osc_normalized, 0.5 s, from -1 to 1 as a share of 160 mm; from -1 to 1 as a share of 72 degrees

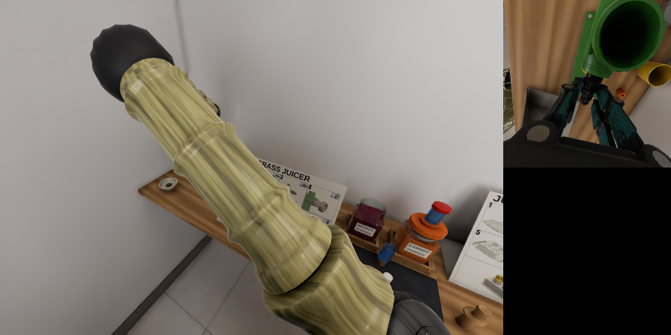R 802 -420 152, -11 -3 -99, 34 -94 -1, 28. Base. Head -39 34. Camera 119 -57 636, 64 -52 -56, -63 -78 0

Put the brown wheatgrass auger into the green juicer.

[0.087, 0.029, -0.001, 0.000, 0.000, 0.000, 1.00, 0.000, 0.000, 0.000, 0.000, 0.000]
